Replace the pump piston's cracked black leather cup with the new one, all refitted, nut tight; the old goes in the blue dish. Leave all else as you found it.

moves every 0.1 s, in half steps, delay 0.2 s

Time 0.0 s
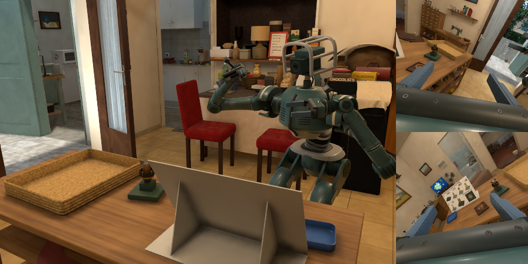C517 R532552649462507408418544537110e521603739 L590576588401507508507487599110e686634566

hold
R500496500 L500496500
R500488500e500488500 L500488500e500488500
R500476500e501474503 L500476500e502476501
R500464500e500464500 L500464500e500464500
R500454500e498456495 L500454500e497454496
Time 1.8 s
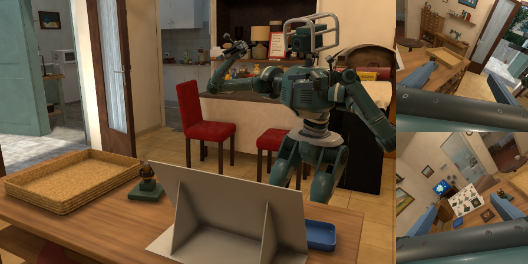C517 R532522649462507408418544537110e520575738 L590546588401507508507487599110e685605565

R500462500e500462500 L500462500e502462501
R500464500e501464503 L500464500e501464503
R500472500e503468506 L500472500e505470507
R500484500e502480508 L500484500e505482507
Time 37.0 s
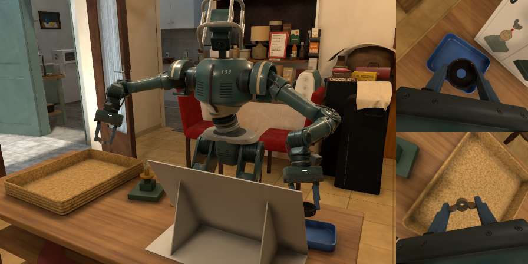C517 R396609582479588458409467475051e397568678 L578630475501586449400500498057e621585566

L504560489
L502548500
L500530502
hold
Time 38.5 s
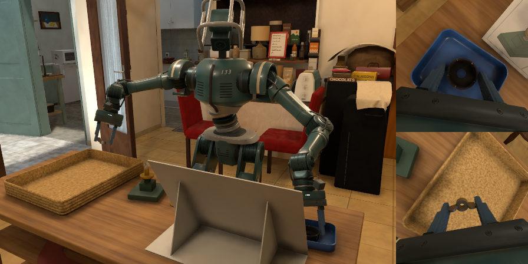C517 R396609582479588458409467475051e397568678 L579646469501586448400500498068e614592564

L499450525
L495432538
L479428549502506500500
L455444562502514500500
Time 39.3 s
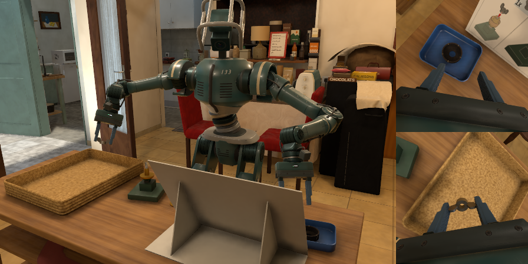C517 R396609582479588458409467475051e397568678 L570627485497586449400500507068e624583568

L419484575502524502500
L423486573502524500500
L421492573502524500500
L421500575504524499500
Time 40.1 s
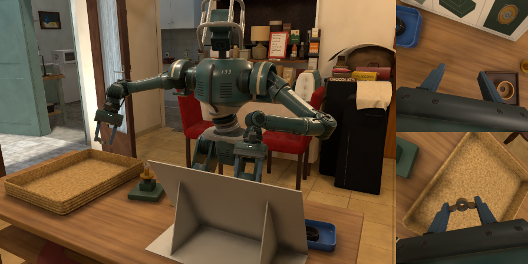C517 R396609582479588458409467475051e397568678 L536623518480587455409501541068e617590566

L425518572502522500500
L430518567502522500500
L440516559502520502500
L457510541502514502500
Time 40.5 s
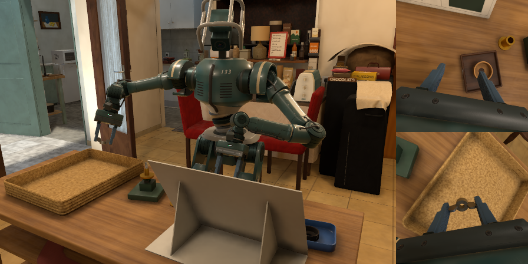C517 R396609582479588458409467475051e397568678 L519627534473588460417501556068e606599565

L476506523500508500500
L492502510
L498500502
hold
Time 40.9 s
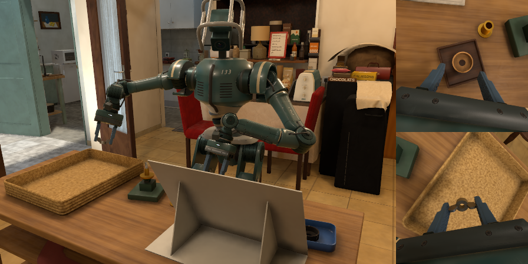C517 R396609582479588458409467475051e397568678 L509630543469588463424500565068e598604565

hold
L497514495500500500504
L492528489
L489536488
L489540486
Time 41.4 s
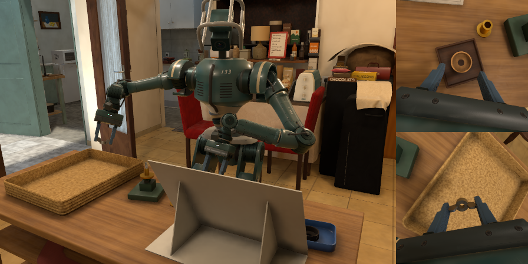C517 R396609582479588458409467475051e397568678 L508631543469588463424500565070e598604565

L487542484
L487540486
L490534490
L492528491
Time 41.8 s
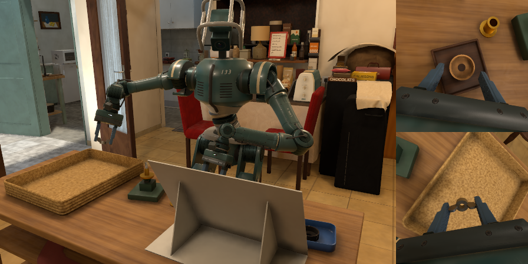C517 R396609582479588458409467475051e397568678 L506640540469588464424500565072e597606566

L495514495
hold
hold
hold
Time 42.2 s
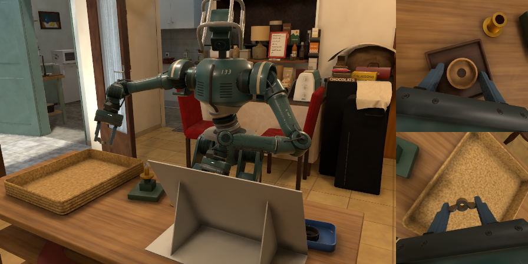C517 R396609582479588458409467475051e397568678 L504646538469588464424500565072e595608567

hold
L502500500500500500460
L502500500500500500460
L500500500500500500460
L500500500500500500460
L500500500500500500490
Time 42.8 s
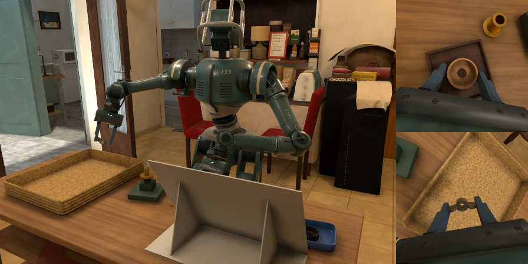C517 R396609582479588458409467475051e397568678 L504646538469588464424500565059e595608567

L500500500500500500490
L500500500500500500490
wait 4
L500482500
L498460498
L492436500
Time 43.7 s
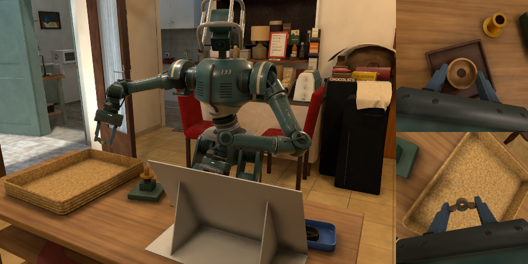C517 R396609582479588458409467475051e397568678 L504645538469588464424500565057e595608567

L482420502500502500500
L460422504500506500500
L436434507502512500500
L422442507500514500500
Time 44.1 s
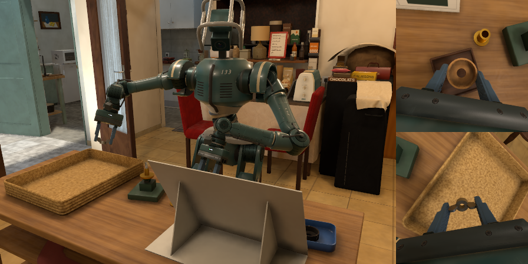C517 R396609582479588458409467475051e397568678 L501630538468588464425500566057e592605563

L416444509500514500500
L414444511500514500500
L414446511500514502500e416462478
L413452511500514502500e424450478
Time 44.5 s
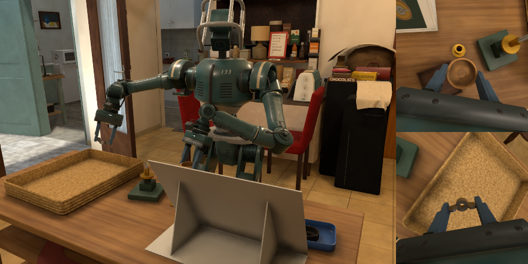C517 R396609582479588458409467475051e397568678 L484617540465588468432500574057e574601557

L410458510500514502500
L406470511498516500500
L405482513498516500500
L413496511500514502500
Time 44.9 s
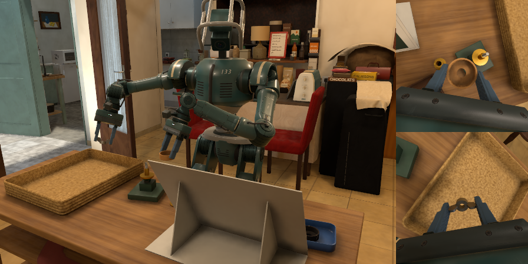C517 R396608582479588458409466475051e397568678 L464607542462588472441500580057e556592553

L426510509500512502500
L458524504500508502500
L488530502
L502522500
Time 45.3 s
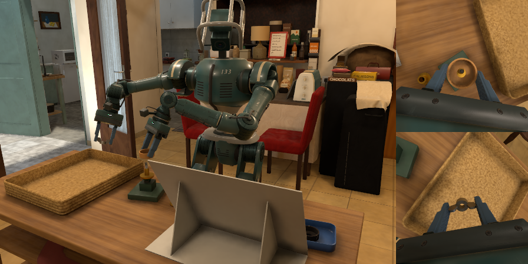C517 R396609582479588458409467475051e397568678 L446607544459588476449500586057e540586557

hold
hold
hold
L500518500
L500534502
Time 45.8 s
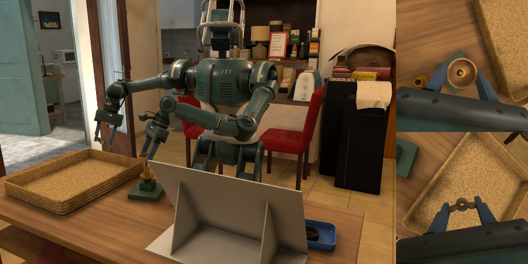C517 R396609582479588458409467475051e397568678 L446611544459588476450500586057e540588558

L500542502
L500542502
L500540502
L500534500
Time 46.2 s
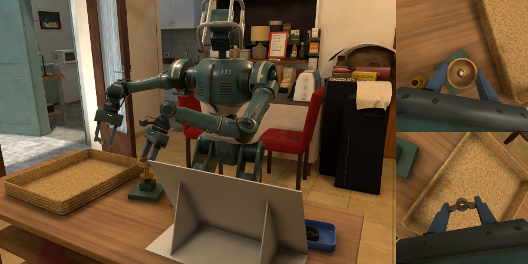C517 R396609582479588458409467475051e397568678 L446617544459588476450500586057e541590558

L500528500
L502524502
hold
L500504500
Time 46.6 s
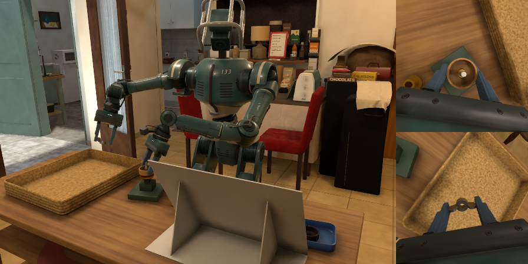C517 R396609582479588458409467475051e397568678 L446624544459588476450500586057e542593560

hold
hold
L500500500500500500500
hold
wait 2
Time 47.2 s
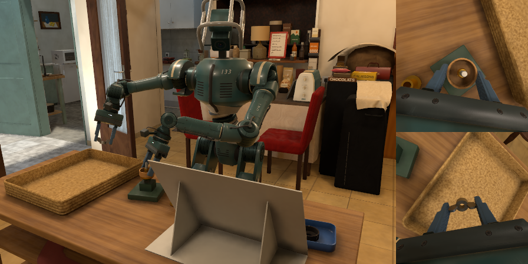C517 R396609582479588458409467475051e397568678 L446626545459588476450500586057e543594560

L500500500500500500515
hold
hold
hold
hold
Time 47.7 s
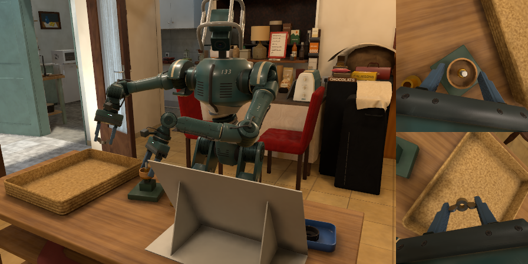C517 R396609582479588458409467475051e397568678 L446626545459588476450500586072e543594560

hold
L502494502
L507482505
L516464507
L524442509
L537434503500496500500
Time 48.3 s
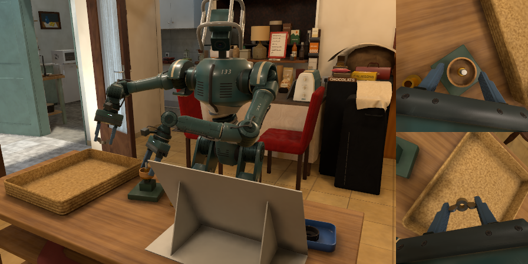C517 R396609582479588458409467475051e397568678 L447624545459588476450500586072e543594560

L556450485500490500500
L573472467498486502500
L578500454498482502500
L576522450498482502500
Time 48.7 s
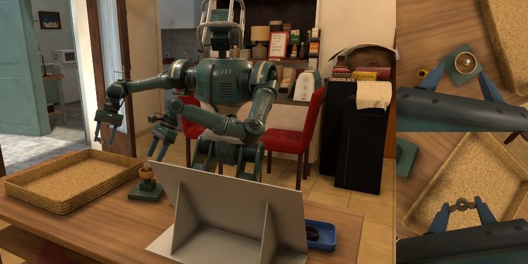C517 R396609583479588458409467475051e397568678 L455612545459587474447500585072e549591555

L568544454498484502500
L556560462498486500500
L545568473498488500500
L535562479498492500500
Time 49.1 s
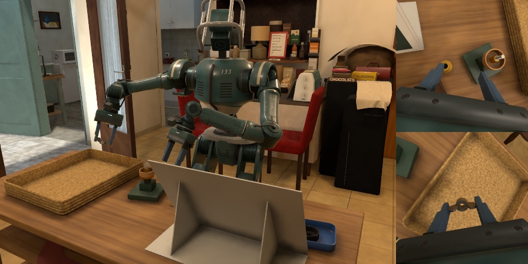C517 R396609582479588458409467475051e397568678 L472616535461586468436500577072e565594553

L524546485500494500500
L513528491
L505514497
hold
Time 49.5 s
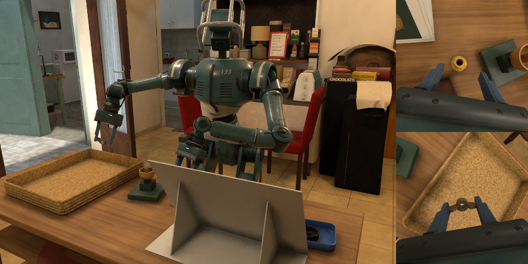C517 R396609582479588458409467475051e397568678 L480628530463586464431500572072e574599556

hold
L493514493500500500472
L485530487
L482542483
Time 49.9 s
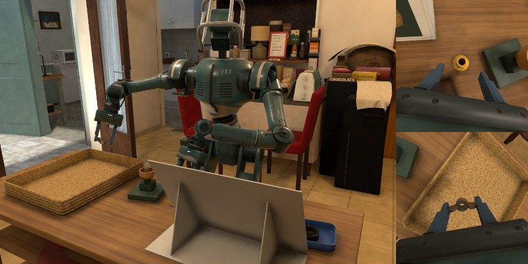C517 R396609582479588458409467475051e397568678 L481630529463586464431500572072e574599556

L482546483
L483542485
L487532486
L493516493
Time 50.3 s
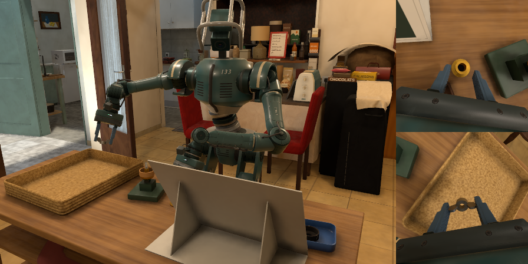C517 R396609582479588458409467475051e397568678 L477639526463586464431500572044e571601557

hold
L500500500
hold
L500500500500500500460
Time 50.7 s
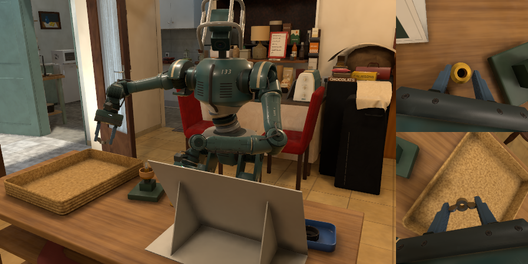C517 R396609582479588458409467475051e397568678 L475643524463586464431500572044e569602558

L500500500500500500460
L500500500500500500460
hold
hold
hold
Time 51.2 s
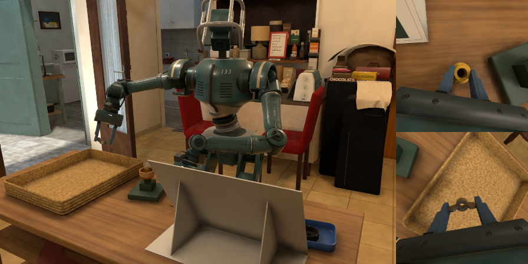C517 R396609582479588458409467475051e397568678 L475643524463586464431500572030e569602558

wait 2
L500482500
L500462500
L498438500
L494420501
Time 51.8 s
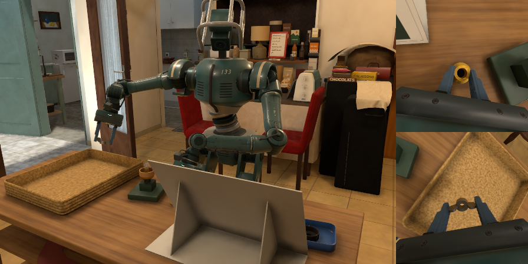C517 R396609582479588458409467475051e397568678 L475640524463586464431500572029e569602558

L485412507500504500500
L475412517500506500500
L468412523500508500500
L462416526500508500500
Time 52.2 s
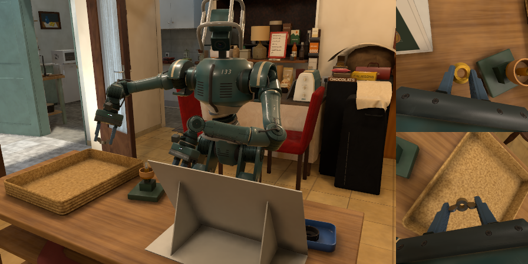C517 R396609582479588458409467475051e397568678 L473623526462586465432500573029e567596554

L453426532500510500500e446472496
L443438540500514502500
L432458548498516502500
L429478551498516500500
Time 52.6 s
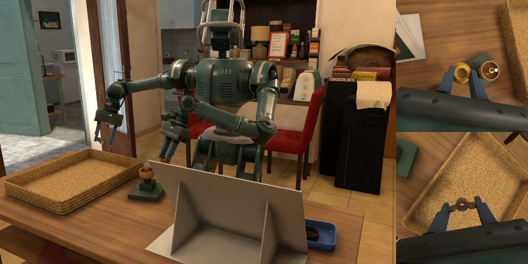C517 R396608582479588458409467475051e397568678 L464606532460586468438500578029e557589552

L432496548500516500500
L447510541500514502500
L470522524500508502500
L491526508
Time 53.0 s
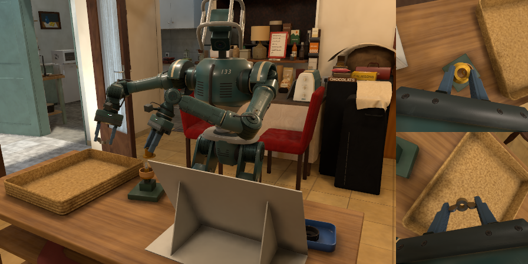C517 R396609582479588458409467475051e397568678 L449603543456586473448500585029e543585554

L500518500
hold
hold
hold
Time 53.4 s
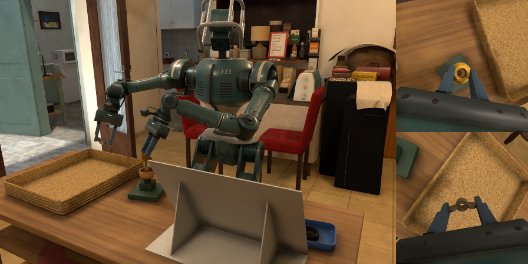C517 R396609582479588458409467475051e397568678 L446607545455586474449500586029e541586556

L502516500
L502532500
L500538500
L500538500
L500536500
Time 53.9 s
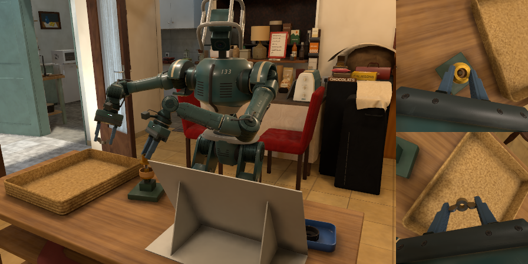C517 R396609582479588458409467475051e397568678 L446610545455586474449500586029e542588557

L500532500
L500526502
L500522502
L500510500
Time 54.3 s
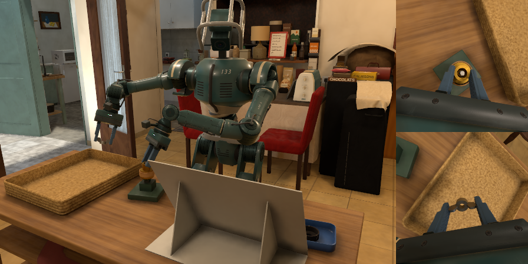C517 R396609582479588458409467475051e397568678 L446618544455586474449500586029e544591558

hold
hold
R509500494502494500500 L502504500500500500515
R522502485504486501500
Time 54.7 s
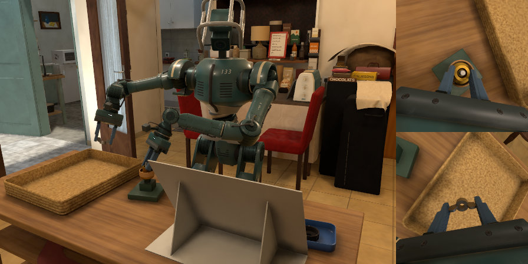C517 R396609582479588458409467475051e397568678 L446621544455585474450500586029e544593558

R534502475509478502500 L500502500
R543502469513472502500 L500496500
R548502466515468501500 L507484503
R550504465515468503500 L514466507
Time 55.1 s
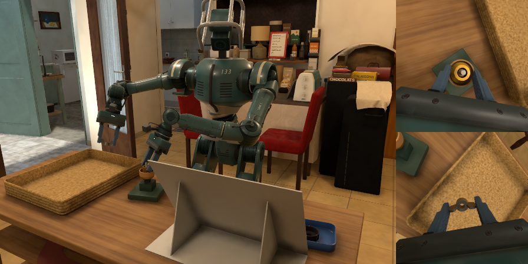C517 R401609579484590460413467462051e397569674 L446621544455585474450500586044e544593559

R550502465515468503500 L525444511e510490490
R552502465515466503500 L539430511e515486485
R550502465513466504500 L559440500500496498500
R550504465515468501500 L581460488502492498500
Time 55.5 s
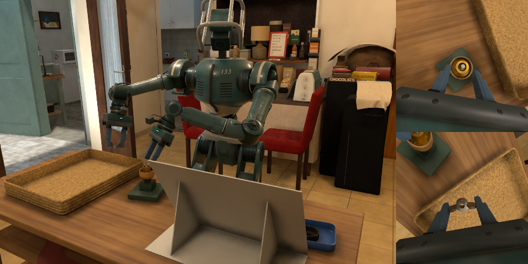C517 R412610571491594468426472438051e399570661 L451612547455585474450500586044e546591557

R550502465515468501500 L591480478502492500500
R550502465513468504500 L594494471502492500500
R548500466513466504500 L596500469502490498500
R549498468515466503500 L596500469502488498500
